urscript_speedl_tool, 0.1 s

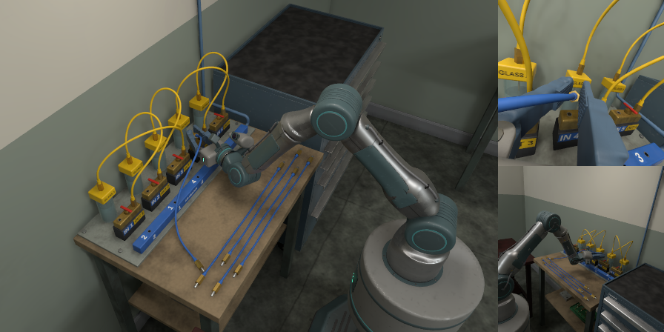R -150 922 1100, -66 -1 75, 75 -1 66, 15. Base. Camera 1051, 2 70 71, 100 -3 0

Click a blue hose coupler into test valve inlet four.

speedl(in_tool([0.006, -0.006, 0.000, 0.00, 0.00, 0.00]), a=5)
rq_move(255)
set_base([0.000, 0.000, 0.00])
